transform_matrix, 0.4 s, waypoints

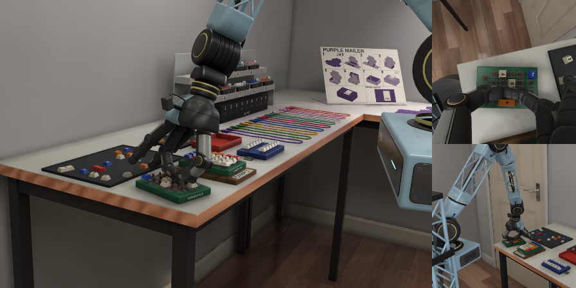R 574 -18 28, 19 32 -93, 85 -52 -1, 0, tips 0 -12 157, 30 118 162, 0 7 160, -30 119 162. Camera 286 900 340, 21 -95 -24, -97 -23 4
matrix: 0.487 0.852 0.191 0.574 0.788 -0.523 0.323 -0.018 0.375 -0.007 -0.927 0.028; gripper: 0.000; thumb: 0.000 -0.012 0.157; index: 0.030 0.118 0.162; middle: 0.000 0.007 0.160; ring: -0.030 0.119 0.162

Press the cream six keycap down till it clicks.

matrix: 0.487 0.853 0.187 0.574 0.788 -0.521 0.328 -0.017 0.378 -0.013 -0.926 0.018; thumb: 0.000 -0.008 0.155; index: 0.030 0.107 0.170; middle: 0.000 0.000 0.156; ring: -0.030 0.106 0.170
